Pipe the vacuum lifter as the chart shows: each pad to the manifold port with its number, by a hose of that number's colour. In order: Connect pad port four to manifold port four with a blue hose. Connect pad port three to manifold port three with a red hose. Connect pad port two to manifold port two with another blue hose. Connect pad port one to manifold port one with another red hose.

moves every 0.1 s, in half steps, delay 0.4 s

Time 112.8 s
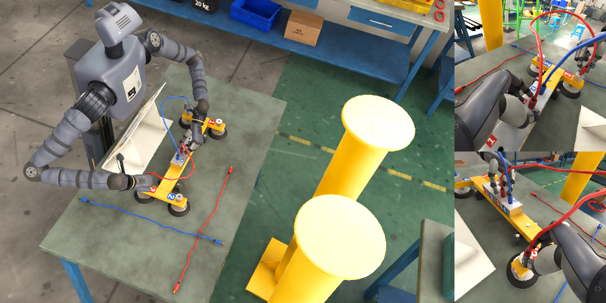C551 R451885507492588546598500518002t515534624i516559626m506544568r490540559l479540554e353843484 L490884556438569464450500586015t515474624i515432626m507457574r490459565l479461559e495844673

Rm500501498r499501499l500501499
Rm500501498l500501499
Rr499502499
hold
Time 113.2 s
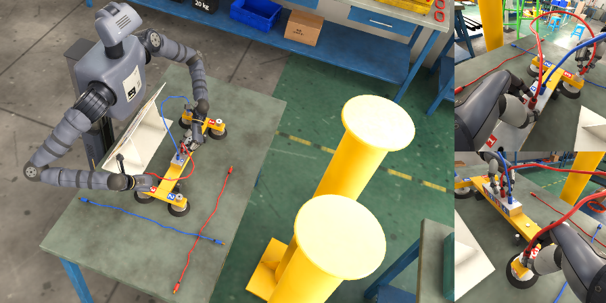C551 R451885507492588547598499518002t516534624i517559626m506544565r490541557l479541552e353843484 L490884556438569464450500586015t515474624i515432626m507457574r490459565l479461559e495844673

hold
R498510500500500498500
R496516498500500496500t503531486i505469484
R494520497500500496500t503533484i506467482
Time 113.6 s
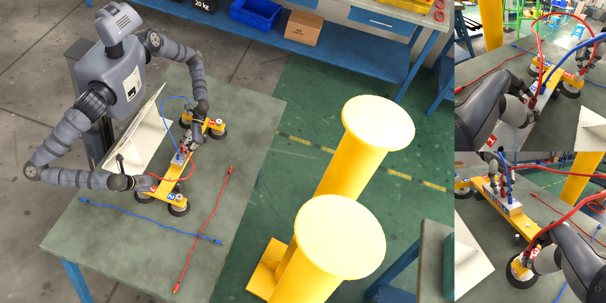C551 R451886507493588547598499518003t516534624i516559626m506545563r490543556l478542551e352843485 L490884556438569464450500586015t515474624i515432626m507457574r490459565l479461559e495844673

R494524497500500496500t503534483
R494526497500500496500i506466481
R494528497498500498500
R494524497498500500500
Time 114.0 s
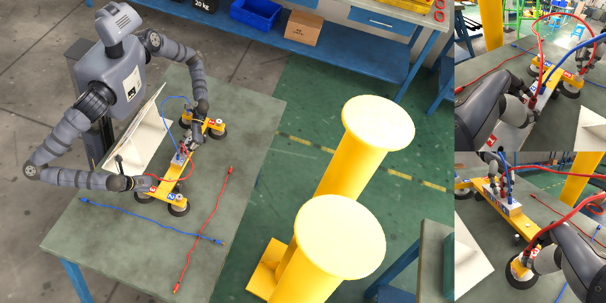C551 R451886507495588547598496518002t517535624i517559625m506545563r489543556l478542551e351843486 L490884556438569464450500586015t515474624i515432626m507457574r490459565l479461559e495844673

R494526497t501532484
R494526497500500502500
hold
R496524498
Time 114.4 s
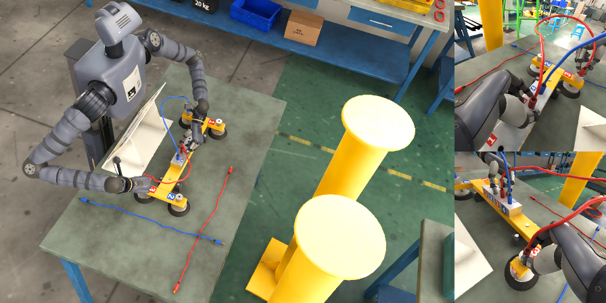C551 R451888507499588548598492517001t519536623i516560626m506545562r489543556l478542551e350844488 L490884556438569464450500586015t515474624i515432626m507457574r490459565l479461559e495844673

hold
hold
R498518498497500508500t500530485i506466482
R500512500497500512500t500529486i506468483
R502508500501500512500t500528487i506469484
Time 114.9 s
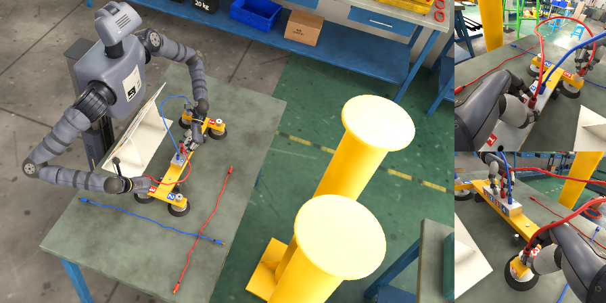C551 R451888507499588548598492517001t520537623i516560626m506545562r489543556l478542551e350844488 L490884556438569464450500586015t515474624i515432626m507457574r490459565l479461559e495844673

R502504500509500513500t500527488i505470486
R502504498521500512500i505471486
R500506496531500509500t501527488i505472487
R500506496535500507500
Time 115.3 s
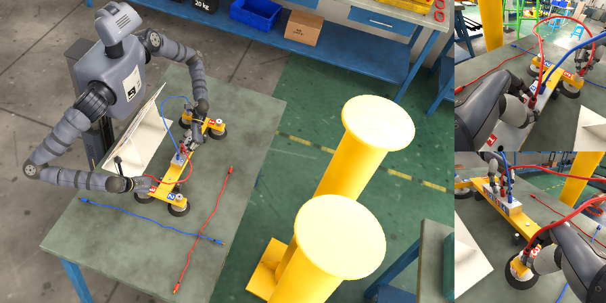C551 R451888507494588548598497518002t519536623i516560625m506545562r489543556l478542551e352844486 L490884556438569464450500586015t515474624i515432626m507457574r490459565l479461559e495844673

R500506496533500507500
R500500498520500504500t501527488i504473487
R500494500
R500494500502500500500
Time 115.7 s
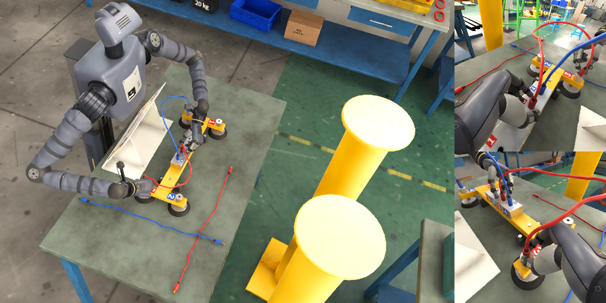C551 R451888507489576564598500517002t518535624i517559625m506545562r489543556l478542551e356846484 L490884556438569464450500586015t515474624i515432626m507457574r490459565l479461559e495844673

hold
Rt504527488
hold
hold
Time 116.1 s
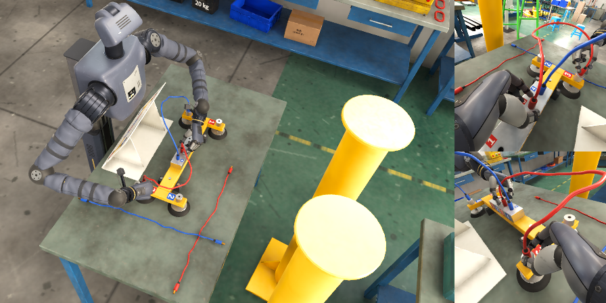C551 R451887507488570570598500517002t516535624i516560625m506545562r489543556l478542551e357847484 L490884556438569464450500586015t515474624i515432626m507457574r490459565l479461559e495844673

hold
Rt504524490i504476490
Rt502511496i502489496
Rt500499500i501500500
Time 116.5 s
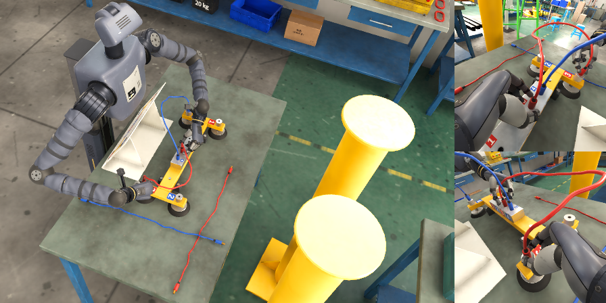C551 R451887507488570571598500517002t516535624i516560625m506545562r489543556l478542551e357847484 L490884556438569464450500586015t515474624i515432626m507457574r490459565l479461559e495844673

Rt500498500i500502500
Rt500498500i499503500
Rt501497500i500503500
Rt500493500i500506500m500500502r500499502l500499501
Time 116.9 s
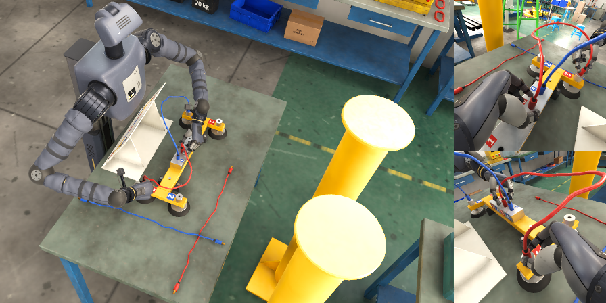C551 R451887507488570571598500517003t516534624i516560626m506545562r489543556l478542551e357847484 L490884556438569464450500586015t515474624i515432626m507457574r490459565l479461559e495844673

Ri500504500m500499507r500498506l501498505
Rt499496500i499503500m500500507r500499504l500499504
Rl501498504
Rm500501503r501498504l501498503
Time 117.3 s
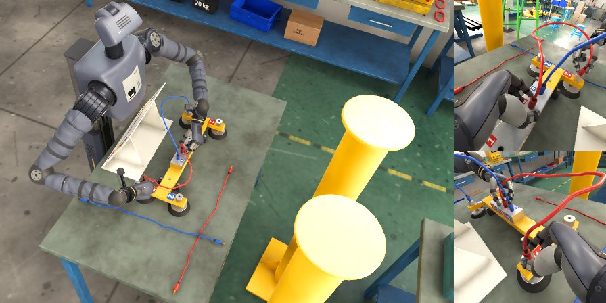C551 R451887507488569571598500517009t516531624i516564626m506545562r490543556l478542551e357847484 L490884556438569464450500586015t515474624i515432626m507457574r490459565l479461559e495844673

Rl501499503
Rm500500502r500499503
Rm500500502r500500502
Rl500500501
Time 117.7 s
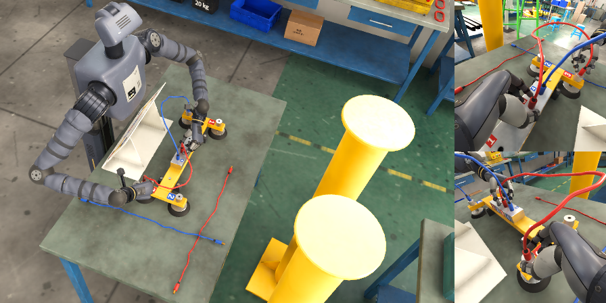C551 R451887507488569571598500517016t516526624i515568626m507545570r490541561l478539556e357847483 L490884556438569464450500586015t515474624i515432626m507457574r490459565l479461559e495844673

Rm500500501r500501501
R501492492m500499501 L509488507
R504480482 L523474514
R505468468m500499501 L536456520e516466518
R504458458 L542440522
R499454452 L538426522
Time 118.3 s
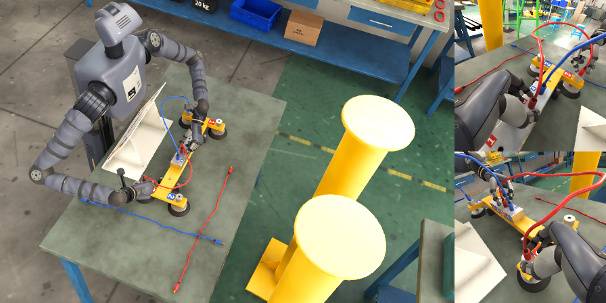C551 R451887507487569571598500517016t516525624i515568626m507545573r490540566l479539559e357847483 L490884556438569464450500586015t515474624i515432626m507457574r490459565l479461559e495843673

R491452451 L528418517
R485450450 L521412514
R481450450 L519410512
R479450450 L517410510
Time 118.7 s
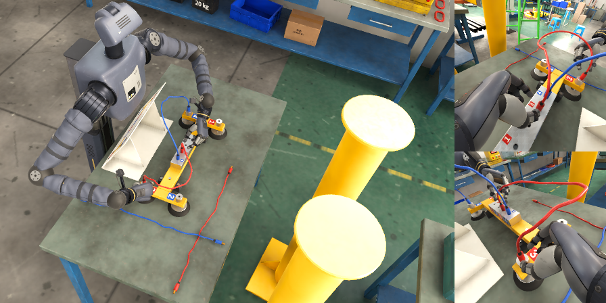C551 R452881501488570571599500517016t516525624i515568626m507544574r490540566l479539559e358844480 L497875560438569464449500586015t515474624i515432626m507457574r490459565l479461559e498838676

R479450450 L517410510
R480454454 L517412510
R482458458 L517416510
R485466466 L513430507e514470501
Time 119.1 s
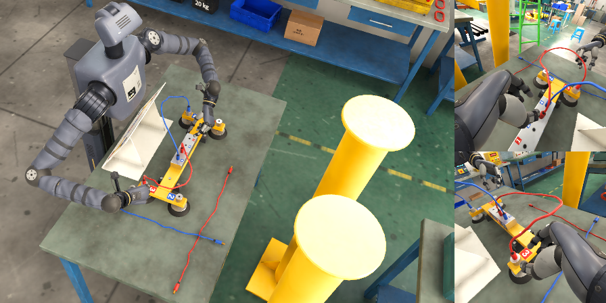C551 R449870490488570571599500517016t516525624i515568626m507544574r490540566l479539559e357840476 L502857563438570464449500586015t515474624i515432626m507457574r490459565l479461559e501830679

R490476477 L510450505e512474499
R495486487 L506472505
R498494496
hold
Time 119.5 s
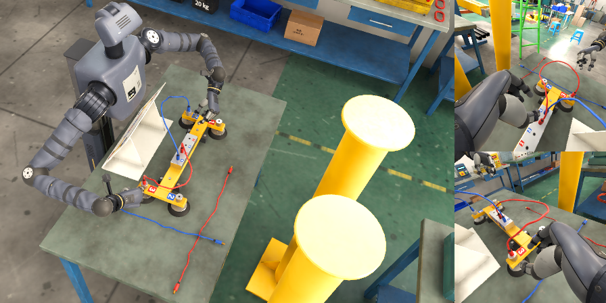C551 R445860480488570571599500517016t516525624i515568626m507544574r490540566l479539559e357836474 L506838565438570464449500586015t515474624i515432626m507457574r490459565l479461559e505823680

R500500500 L500500500
hold
B497500494
B489500480
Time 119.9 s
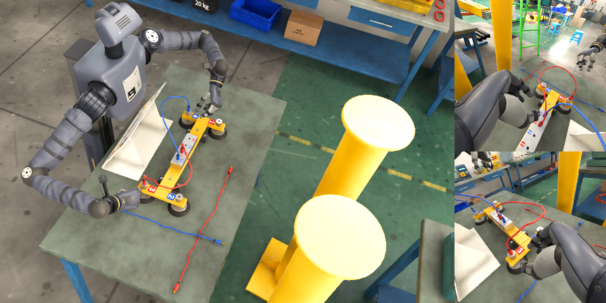C551 R443856476488569571598500517016t516525624i515568626m507544574r490540566l479539559e357835472 L507831566438569464449500586015t515474624i515432626m507457574r490459565l479461559e506819680

L498500500 B480501462
R490498501 L492498499 B472501447
L488496499500502498500 B467502438
B465502434
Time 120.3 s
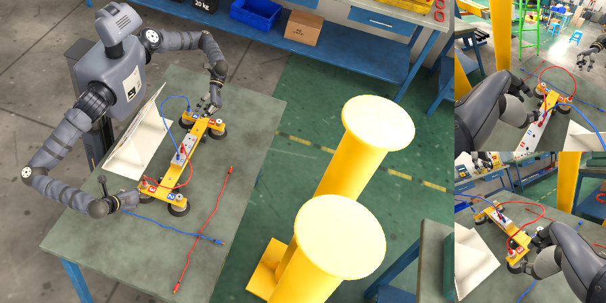C551 R442857476488569571599500516016t516525624i515568626m507544574r490540566l479539559e356835473 L507831565437569465451500587015t515474624i515432626m507457574r490459565l479461559e506819679

B466502435
B469502443
B475501454
B483501471
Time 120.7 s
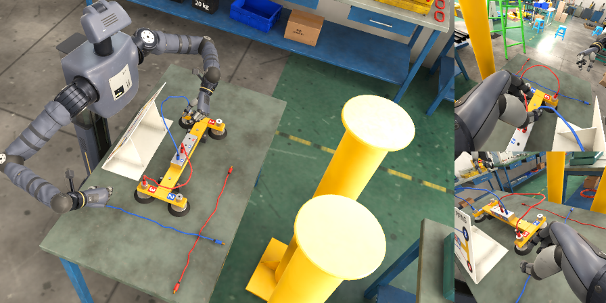C551 R411856477500569572600500500016t516525624i515568626m507544574r490540566l479539559e330835486 L490831554432570476466500594015t515474624i515432626m507457574r490459565l479461559e509819668

B493500487
R508502497 L508502499 B500500491
B503500481
R502500498 B505500464
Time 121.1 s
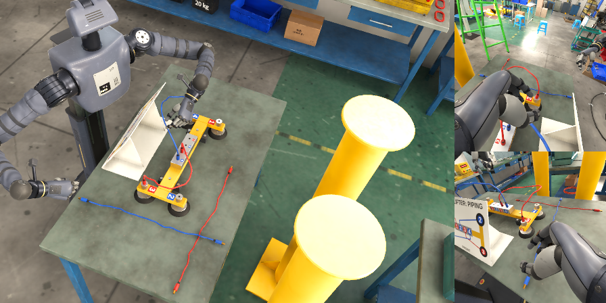C551 R381856484512570571599500483016t516525624i515568626m507544574r490540566l479539559e299835509 L472831547430570487482500598015t515474624i515432626m507457574r490459565l479461559e509819654

L494500497 B506500449
B507500439
L496500498500500500500 B508500432
B509500428
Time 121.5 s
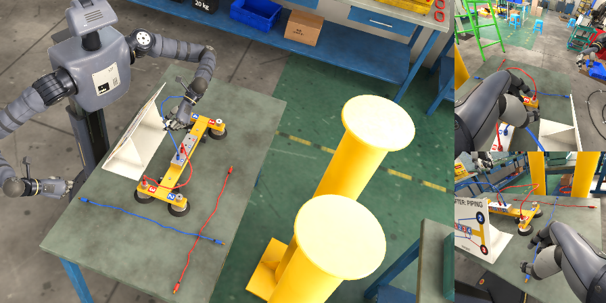C551 R378856483515570570598500479016t516525624i515568626m507544574r490540566l479539559e297835511 L471831543429569490486500599015t515474624i515432626m507457574r490459565l479461559e511819650

R502500500 B509500427
B508500430
B507500436
B506500446
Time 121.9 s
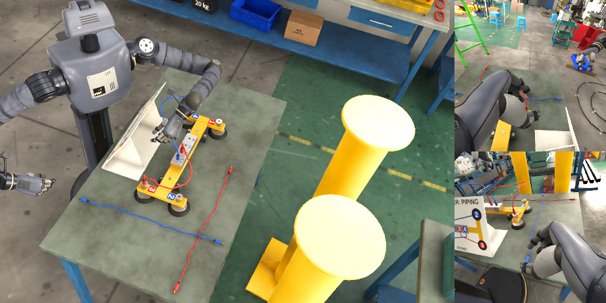C551 R358856484528569566592500462016t516525624i515568626m507544574r490540566l479539559e285835525 L460831525428570503505500600015t515474624i515432626m507457574r490459565l479461559e520819625

B505500458
B504500473
R504500500 L504500502 B502500488
R504500498
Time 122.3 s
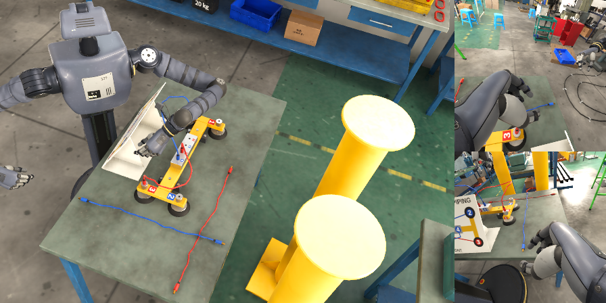C551 R338856489540569560583500444016t516525624i515568626m507544574r490540566l479539559e274835545 L446831509430570518525500597015t515474624i515432626m507457574r490459565l479461559e524819594

hold
hold
hold
hold
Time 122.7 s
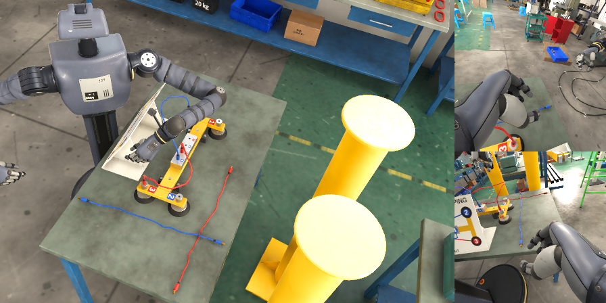C551 R332857492544569557579500438016t516525624i515568626m507544574r490540566l479539559e271835554 L441831504432570523531500595015t515474624i515432626m507457574r490459565l479461559e525819581

R524504498504500502500 L515502493496500496500
R551506497508500505500 L534502485493502489500
R579510494509500507500 L554502477492502483500
R599512490511500509500 L567504470488502479500
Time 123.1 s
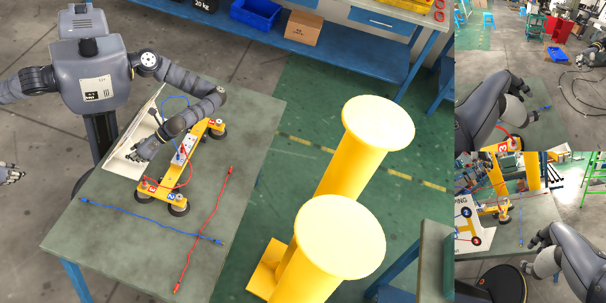C551 R332857492544569557579500439016t516525624i515568626m507544574r490540566l479539559e271835553 L441831504432570522531500595015t515474624i515432626m507457574r490459565l479461559e525819581

R609514491513502511500 L576506465486502475500
R609516493511506515500 L578508463487502473500
R605516496506510521500 L576506463487502473500
R597516497501514526500 L576506465484502474500
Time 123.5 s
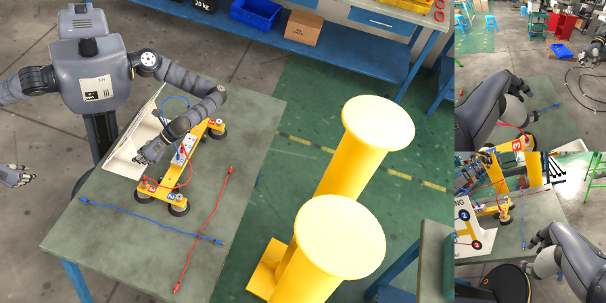C551 R347859491540567562579508439016t516525624i515568626m507543574r490540566l479539559e270832544 L452832499440578518532503595015t515474624i515432626m507457574r490459565l479461559e525817581

R578514500495518530500 L578506465484502474500
R558510504491520531500 L580506466485502472500
R536508505487522533500 L578506465485502472500
R522508506485520531500 L578508467485502472500
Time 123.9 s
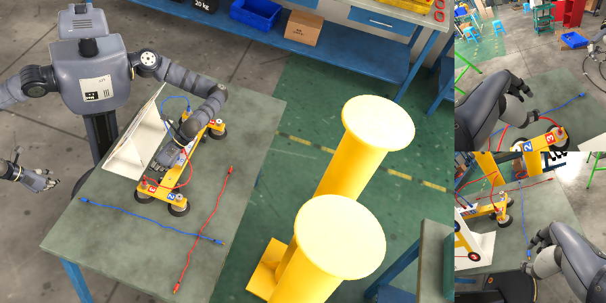C551 R367862490534568565575522437016t516525624i515568626m507543574r490540566l479539559e272828530 L467834492455589511534505594015t515474624i515432626m507457574r490459565l479461559e526816580

R515508508485518531500 L578508465485502472500
R513506507485518531500 L580508466485502472500e501490492
R511506507485520531500 L580512464487502473500e501490492
R511508507485520531500 L578516463485502472500
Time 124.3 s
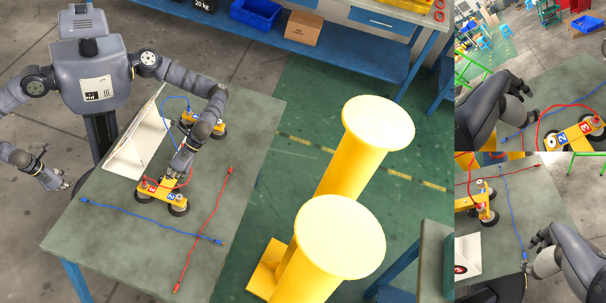C551 R378865490524581554556534424016t516525624i515568626m507543574r490540566l479539559e280831517 L487836483476597500538509592015t515474624i515432626m507457574r490459565l479461559e526814579

R511508507485518531500 L574522463485502472500
R511508507485518531500 L572530465485502472500
R509508507485518531500e566518458 L568538462485502472500
R509508507487518531500e565500450 L564546462485502472500
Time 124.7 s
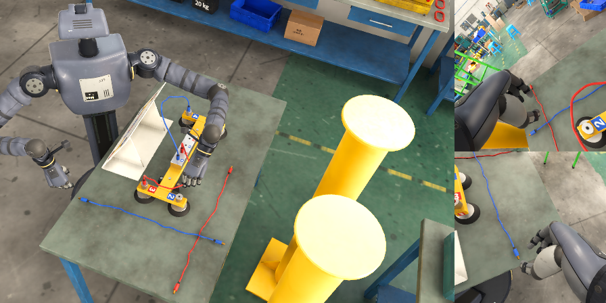C551 R379867491513589543539536415016t516525624i515568626m507543574r490540566l479539559e286836512 L503838476493599491541511591015t515474624i515432626m507457574r490459565l479461559e526812578

R512508505487516531500e564488446 L556550465486502475500
R512508505489516529500e560466438 L547552470486502477500
R511508507489516527500e556426419 L541556472486502479500
R509508507489516527500e563396412 L539560472488502479500
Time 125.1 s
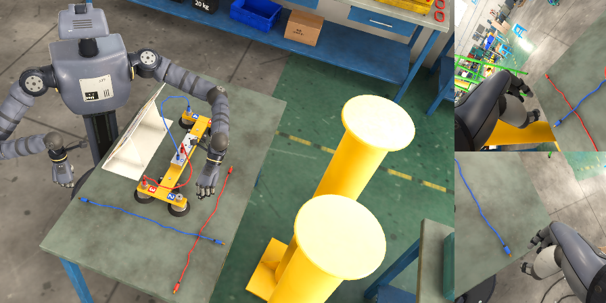C551 R381869492498595532519532407016t516525624i515568626m507543574r490540566l479539559e299842504 L518845467513597480545512588015t515474624i515432626m507457574r490459565l479461559e525814575

R509508507489516527500e578390421 L537566471488502479500
R510510505489518529500e595398437 L535572471488502481500
R510514505487518531500e607414454 L531580475490502483500
R510520505487518531500e609432470 L522586478491500485500
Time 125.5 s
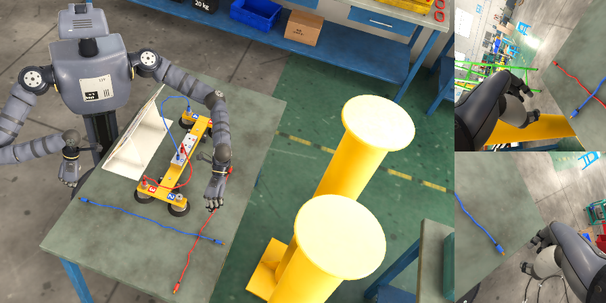C551 R383871493481595525501526403016t516525624i515568626m507543574r490540566l479539559e312833490 L529856460528591471549513586015t515474624i515432626m507457574r490459565l479461559e523818573

R512536505487518531500e614460487 L512590485493500487500
R512562505487518531500e615484499 L501590490
R510584505489518527500e613500511 L495588493
R508596505490514521500e599518520 L490582497498500498500
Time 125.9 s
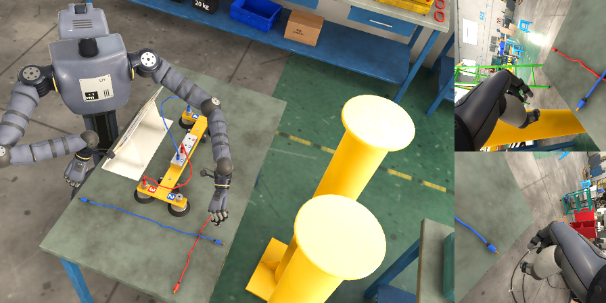C551 R384874494462590519482513403016t516525624i515568626m507543574r490540566l479539559e337809475 L538875454541584463552512585015t515474624i515432626m507457574r490459565l479461559e517827568

R508594503492510515500e572544525 L490572499
R506572503495506512500e544548522 L494550499
R502546502497504506500 L496530500
R500522502498500502500 L496514502
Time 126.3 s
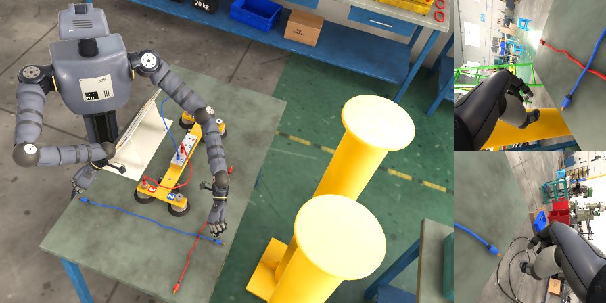C551 R386890495446583518468499405016t516525624i515568626m507543574r490540566l479539559e361809477 L537894452543581461552512584015t515474624i515432626m507457574r490459565l479461559e511835563

hold
R500500502500500500500
R500498500 L502500500
hold
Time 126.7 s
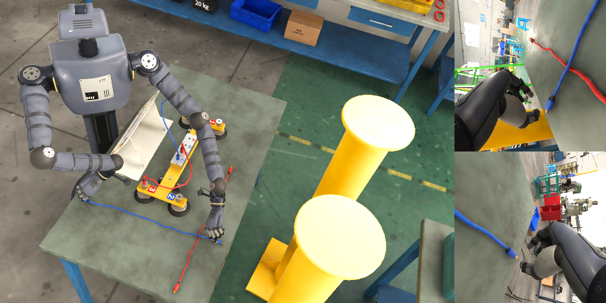C551 R387901495442580517465495406016t516525624i515568626m507543574r490540566l479539559e367816480 L536902452544581461552512584015t515474624i515432626m507457574r490459565l479461559e507839561

hold
L498498498
hold
R498512500 L498510500
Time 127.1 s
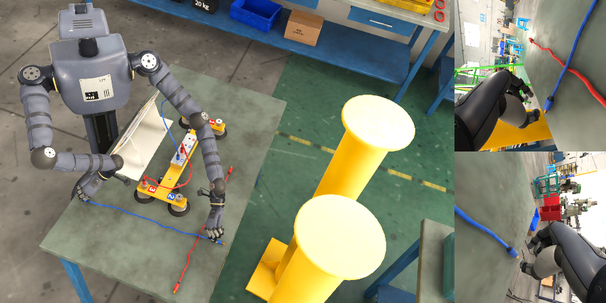C551 R387901495442580517465495406016t516525624i515568626m507543574r490540566l479539559e367816480 L536902452544581461552512584015t515474624i515432626m507457574r490459565l479461559e507839561

R496528498500502500500 L498528502
R496538498500504500500 L498538504
R498536500 L500536502
R500530500 L500530500
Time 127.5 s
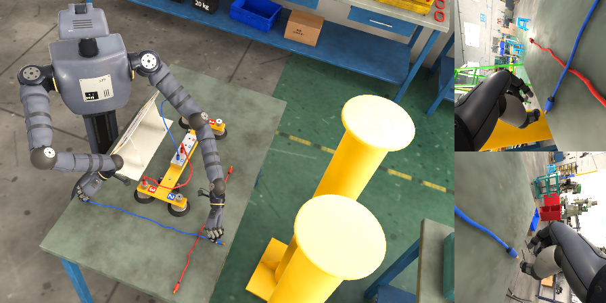C551 R387901495442580517465495406016t516525624i515568626m507543574r490540566l479539559e367816480 L536902452544581461552512584015t515474624i515432626m507457574r490459565l479461559e507839561

R500526500 L500526500
R500516500 L500518500
R500508502 Lt502501501
hold
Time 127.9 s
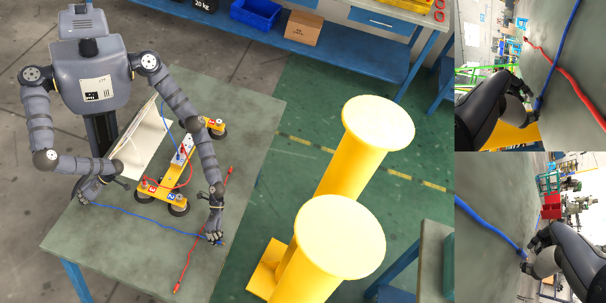C551 R386909495442579518463495407016t516525624i515568626m507543574r490540566l479539559e367821482 L536909452543581461552512584015t515474624i515432626m507457574r490459565l479461559e503842559

R498506500t502499501 Lt504502502
Rt503498502 Lt505502501
R496504500t504498502 L500506502t506502501
R496502500t504499501i500497500 L500502502t506499501i500503500
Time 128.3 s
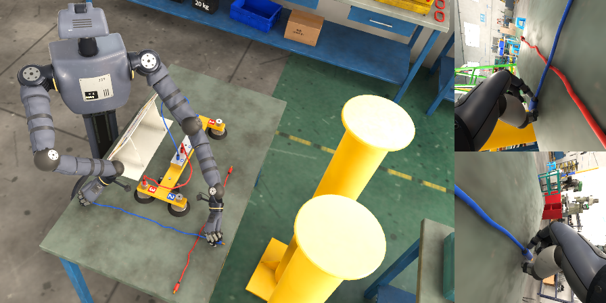C551 R386911495442580518463495407014t513527623i515568626m507543574r490540566l479539559e368823483 L536911452544581461552512584014t512473624i515432626m507457574r490459565l479461559e500843556

Rt503505500i500494500 L500500502t504496501i500506500
Rt502506500i500494500 Lt503495500i500506500
Ri500493500 Lt502493500i500507500
R498502500t503506500i501493500 Lt502493500i501507500
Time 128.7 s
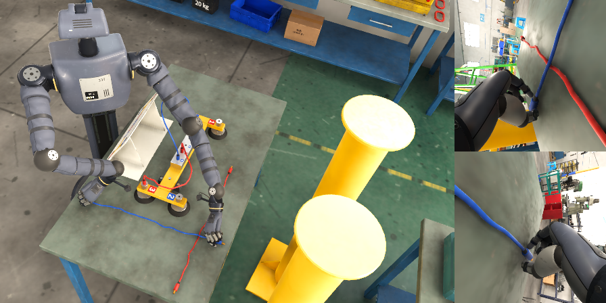C551 R386911495443580518463495407014t513527625i515568626m507543574r490540566l479539559e368823483 L536911452544581461552512584013t512473624i516432626m507457574r490459565l479461559e500843556

Rt503506500i501493500 Lt502496500
Rt503503499i501496499 Lt502492497i501508497m500500499
Rt503511497i502488496m500500499r500500499l500501499 Lt503483494i502516494m500500497r500500497l500499498
Rt504519493i504480492m500500497r500500497l501501498 Lt505475490i504522490l501500497
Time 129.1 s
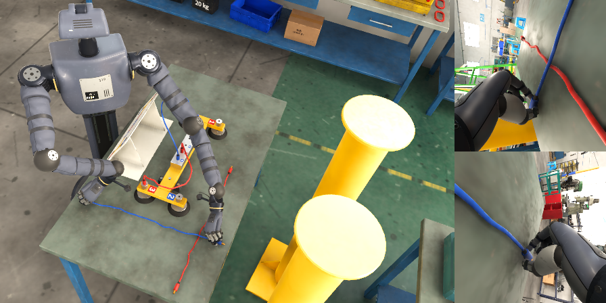C551 R386911495442580518463495407006t512531625i515561626m507543574r490540566l479539559e368823483 L536910452544581461552512584005t513468625i515439626m507457574r490459565l479461559e501843557

R500502500t504524491i504475489l501501497 L500500500t504480493i503517493m500500497r500500497l501500497
Ri504476489m500500497r500500497 Lt504487496i501512495m500500497r500500497l501499497
Ri503475489m500500497r500500497l500500498 L502502500t505487496i499513495m500500497l500500498
Rm500500497r500500497l500500498 Lt505490497i500510497m500500497r500500497l500500498
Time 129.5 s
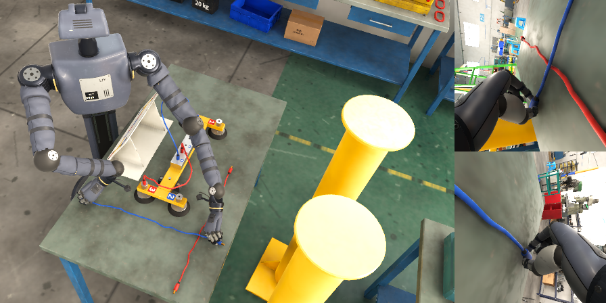C551 R386911495442580518463495407003t513533625i516559626m507544573r490540565l479539558e368823483 L536911452544581461552512584003t513467624i516441626m507457572r490459564l479461558e501843557

Rt505523491m500500497r500500497l500500498 Lm500500497l500500498
Lt504488496i501511496m500500497r500499497l500499498
Rm500500497r500501497l500501498 Lt504490497i502510496m500500497l500499498
Lm500500497
